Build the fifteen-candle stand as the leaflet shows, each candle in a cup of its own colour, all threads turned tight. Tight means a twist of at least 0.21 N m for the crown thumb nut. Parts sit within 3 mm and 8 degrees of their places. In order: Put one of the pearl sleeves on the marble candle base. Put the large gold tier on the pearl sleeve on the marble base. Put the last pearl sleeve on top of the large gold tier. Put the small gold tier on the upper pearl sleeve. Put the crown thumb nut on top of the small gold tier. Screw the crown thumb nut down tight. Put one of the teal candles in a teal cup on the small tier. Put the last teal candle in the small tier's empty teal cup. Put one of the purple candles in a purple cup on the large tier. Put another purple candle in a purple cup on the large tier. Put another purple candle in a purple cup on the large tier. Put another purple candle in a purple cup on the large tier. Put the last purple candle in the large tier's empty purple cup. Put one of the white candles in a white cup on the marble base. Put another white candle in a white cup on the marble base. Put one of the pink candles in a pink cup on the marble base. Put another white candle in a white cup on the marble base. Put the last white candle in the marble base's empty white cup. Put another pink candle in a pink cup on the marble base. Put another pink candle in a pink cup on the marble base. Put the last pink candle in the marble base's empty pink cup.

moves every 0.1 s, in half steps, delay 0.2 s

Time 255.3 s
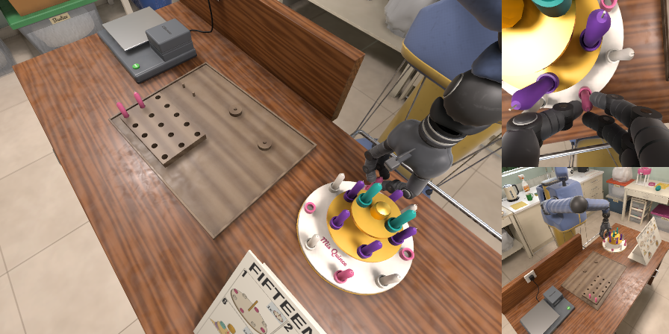C560 R574626315498600505456495590003t500485676i515515679m485506676e510493382

R504498499t500496500i500504500m500505500
R504492499t500493500i500506500m500511501
R502484500i500504500m500511502
R497466503
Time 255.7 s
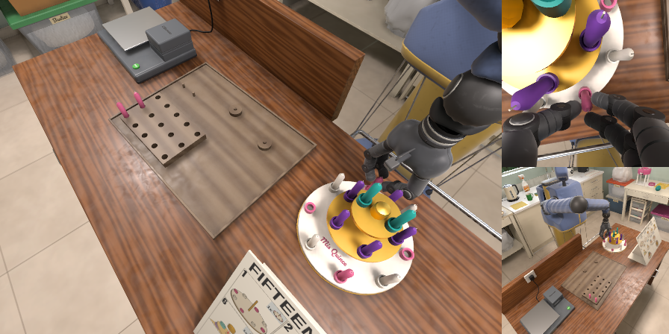C560 R574626315498600505456495590011t500482676i515519678m485511676e510493382

R487448507500504500500m500505501e501464533
R463438516500510500500
R437436528500514500500
R418450537500516500500
